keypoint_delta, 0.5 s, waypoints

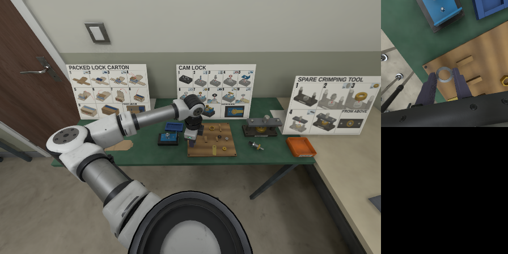R 10 570 390, 0 100 0, 25 0 97, 32. Base. Head 0 50. Camera 634, 0 77 64, 100 0 0

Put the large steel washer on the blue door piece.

R394466541508500529492500469 B500500500
